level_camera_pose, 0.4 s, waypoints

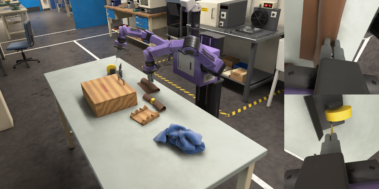R -245 606 1765, -34 94 -3, -94 -34 -8, 1. L 10 719 1498, 0 100 0, 87 0 50, 8. Base. Camera 1644, -4 48 87, 100 8 0
R439651691466594497406466492001 L503680625500600500587500550008 B500500500

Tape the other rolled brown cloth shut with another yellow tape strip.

R439652691466594497406466492000 L500680623500600500587500550009
